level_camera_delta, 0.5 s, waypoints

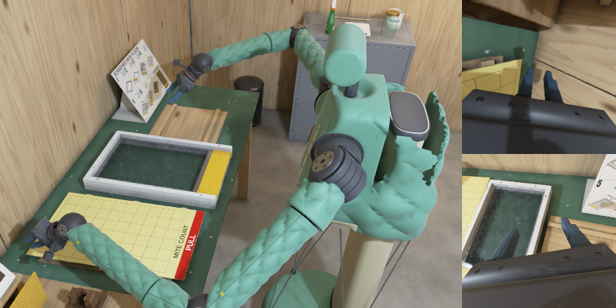R -254 988 1661, -70 70 -16, -23 0 97, 80. L -651 1136 943, -82 55 15, -54 -83 9, 20. Base. Camera 1244, 1 62 78, 100 -2 0

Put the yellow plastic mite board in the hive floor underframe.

R501499499500499500500 L501500500 B449484500
